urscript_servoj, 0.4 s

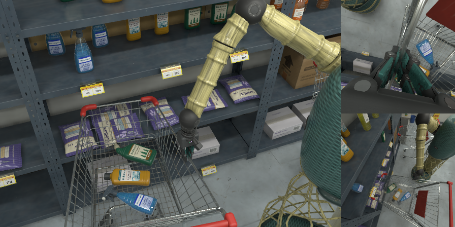R joints 122 -9 36 101 129 35 -61, 641 153 374, 1 0 -100, 72 69 1, 8. Torso joints 741. Camera 269 1187 1677, 29 -66 -69, -91 -41 1
servoj([2.1343, -0.1614, 0.6336, 1.7658, 2.2600, 0.6037, -1.0683])
rq_move(236)
set_torso([0.741])

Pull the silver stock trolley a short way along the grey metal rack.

servoj([2.2076, -0.1706, 0.5965, 1.9305, 2.2254, 0.4953, -0.9789])
rq_move(255)
set_torso([0.742])
